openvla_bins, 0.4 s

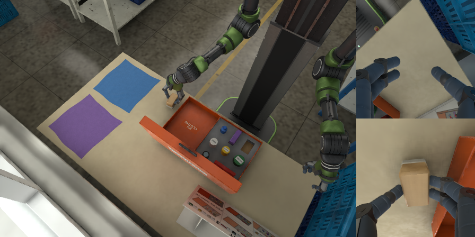R -30 -108 1316, -11 61 79, 87 44 -22, 35, tips 0 -26 145, 12 27 146, -12 26 146. L 561 253 1033, -1 46 89, 18 88 -45, 49, tips 0 34 145, 12 -32 147, -12 -33 147. Base. Camera 1964, 1 -46 -89

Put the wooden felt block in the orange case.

129 122 116 128 128 128 41 128 130 127 128 127 128 128 126 128 128 128 128 128 128 128 100 128 128 128 128 128 128 128 128 128 128 128 128
